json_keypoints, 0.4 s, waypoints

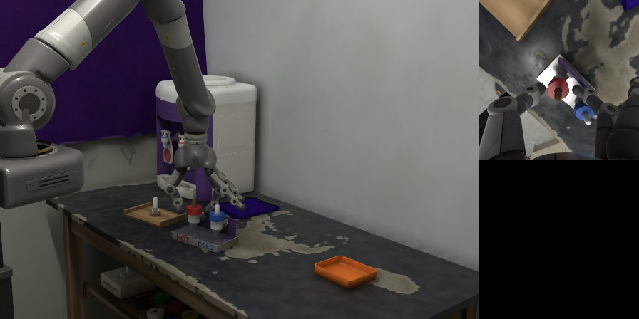R 573 -2 94, 0 0 -100, 69 -73 0, 51, tips 0 -38 176, 30 125 157, 0 36 178, -30 123 159. Base. Camera -641 -1147 635, 75 61 -24, 64 -77 2
{"arm": {"points": [572.9, -2.5, 213.9, 548.3, 23.7, 94.1, 597.0, -27.9, 93.8], "thumb": [0.0, -38.4, 175.9], "index": [30.3, 124.5, 156.9], "middle": [0.0, 35.8, 177.8], "ring": [-30.3, 122.7, 158.8]}, "base": [0.0, 0.0, 0.000]}

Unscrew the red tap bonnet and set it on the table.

{"arm": {"points": [573.0, -0.9, 214.3, 556.2, 16.5, 94.4, 589.4, -17.5, 94.3], "thumb": [0.0, -29.5, 175.9], "index": [30.3, 125.5, 156.9], "middle": [0.0, 26.4, 177.9], "ring": [-30.3, 124.2, 157.3]}, "base": [0.1, 0.0, 0.000]}
